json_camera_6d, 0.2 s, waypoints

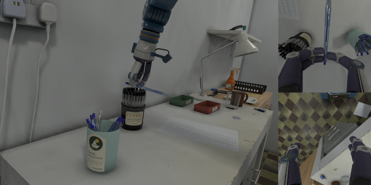R 759 71 891, -9 97 21, -99 -6 -13, 126, tips 0 -75 146, 12 74 147, -12 74 147. L -12 -18 657, -27 92 28, -35 18 -92, 4, tips 0 12 129, 12 -9 130, -12 -8 131. Camera 1136, 9 -97 -22
{"right": {"position": [0.759, 0.071, 0.891], "rotation": [0.116, 0.222, -0.968, -0.989, -0.062, -0.133], "gripper": 0.126, "thumb": [0.000, -0.075, 0.146], "index": [0.012, 0.074, 0.147], "middle": [-0.012, 0.074, 0.147]}, "left": {"position": [-0.012, -0.018, 0.657], "rotation": [0.899, 0.343, -0.273, -0.348, 0.179, -0.920], "gripper": 0.004, "thumb": [0.000, 0.012, 0.129], "index": [0.012, -0.009, 0.130], "middle": [-0.012, -0.008, 0.131]}}

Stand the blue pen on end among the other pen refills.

{"right": {"position": [0.759, 0.071, 0.891], "rotation": [0.116, 0.225, -0.968, -0.989, -0.062, -0.133], "gripper": 0.126, "thumb": [0.000, -0.075, 0.146], "index": [0.012, 0.074, 0.147], "middle": [-0.012, 0.074, 0.147]}, "left": {"position": [-0.017, -0.030, 0.640], "rotation": [0.901, 0.417, -0.122, -0.218, 0.190, -0.957], "gripper": 0.000, "thumb": [0.000, 0.007, 0.126], "index": [0.012, -0.005, 0.128], "middle": [-0.012, -0.004, 0.129]}}
